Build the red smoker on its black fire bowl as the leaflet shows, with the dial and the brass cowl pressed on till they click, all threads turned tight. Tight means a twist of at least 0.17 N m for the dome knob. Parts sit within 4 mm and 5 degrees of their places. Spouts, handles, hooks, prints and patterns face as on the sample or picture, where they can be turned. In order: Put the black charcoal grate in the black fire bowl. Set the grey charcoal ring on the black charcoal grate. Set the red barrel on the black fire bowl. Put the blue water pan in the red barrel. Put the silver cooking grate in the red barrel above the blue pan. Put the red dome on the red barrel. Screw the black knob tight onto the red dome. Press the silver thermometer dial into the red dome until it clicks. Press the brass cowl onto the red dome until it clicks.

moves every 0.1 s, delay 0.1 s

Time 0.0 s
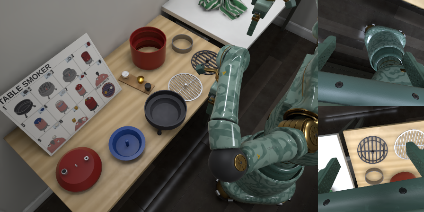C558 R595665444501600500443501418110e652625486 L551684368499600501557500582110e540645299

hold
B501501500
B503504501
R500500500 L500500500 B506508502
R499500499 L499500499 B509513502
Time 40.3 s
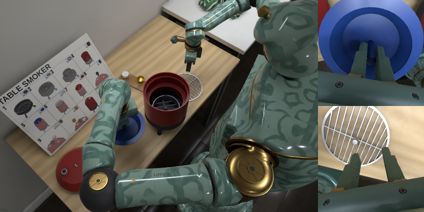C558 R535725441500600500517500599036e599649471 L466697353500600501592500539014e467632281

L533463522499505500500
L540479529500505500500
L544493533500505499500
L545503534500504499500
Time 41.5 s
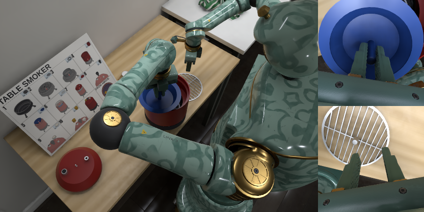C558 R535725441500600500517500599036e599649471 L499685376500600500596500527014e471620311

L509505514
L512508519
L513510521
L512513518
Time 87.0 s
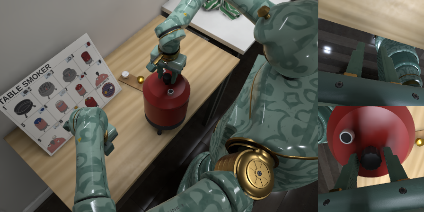C558 R506678388500600500410500545042e549618446 L455686319500600500559500581022e477623252

R500500500500500500460
R500499500500500500460
R501499500500501500470
hold
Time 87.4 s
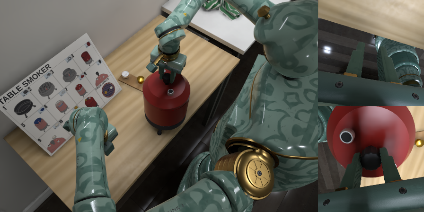C558 R506678388500600500410500545030e549618446 L455686319500600500559500581022e477623252

R501500500500501500500
R500503500500508500500
R500505500500518500500
R500506500500533500500
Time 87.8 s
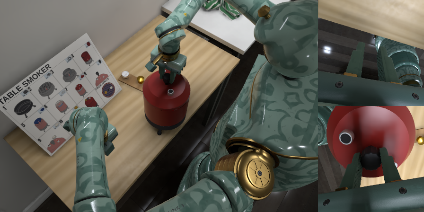C558 R506678388500600500415500552030e549618446 L455686319500600500559500581022e477623252

R500506500500547500500e498514502
R501506500499553500500e498516502
R501506500499554500500e498517502
R501506500499554500500
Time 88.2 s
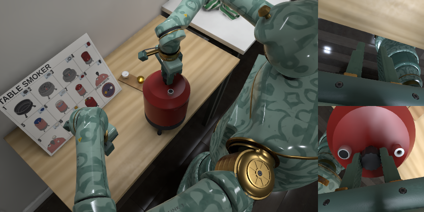C558 R506678388500600500466500594030e548622447 L455686319500600500559500581022e477623252

R501506500499554500500
R501506499499555500500
R501506499499555500500
R501506499499554500500
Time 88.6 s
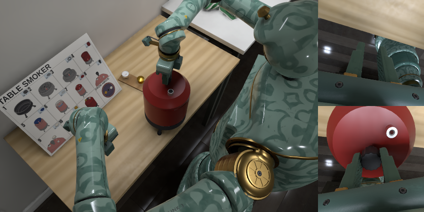C558 R506678388500600501553499585030e547628447 L455686319500600500559500581022e476623252

R501506499499554500500
R500506499499554500500
R500506499499554500500e499523500
R500506499499554501500
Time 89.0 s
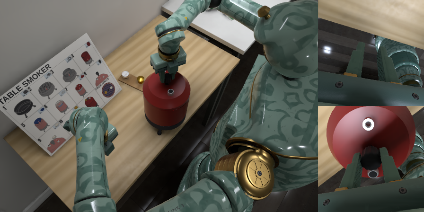C558 R506678388500600501598499521030e546633446 L455686319500600500559500581022e477623252

R500506499499554501500
R500506499499555501500
R500506499499554501500
R500506499499554501500
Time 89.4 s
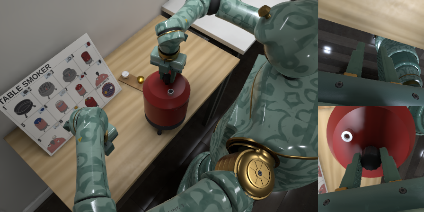C558 R506678388501600501583500444030e546640446 L455686319500600500559500581022e477623252

R500506499499550501500
R500506500499532501500
hold
hold
